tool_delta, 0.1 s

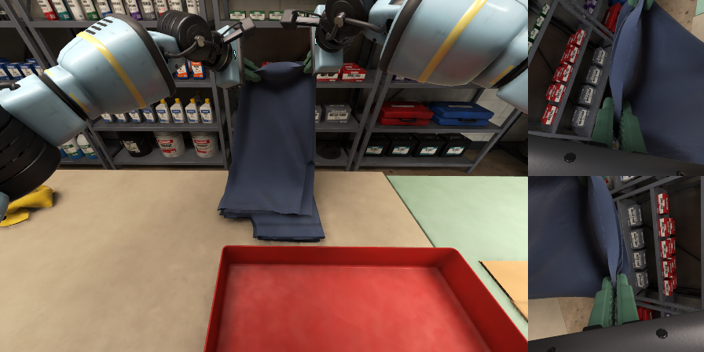R 110 117 557, -13 59 80, -6 -81 58, 5. L -23 141 577, 55 46 69, 6 81 -59, 8. Base. Head 0 40. Camera 1350, 0 64 77, 100 0 0

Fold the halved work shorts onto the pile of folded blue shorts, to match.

R495501508498501500495 L498498509502499501497 B500500500
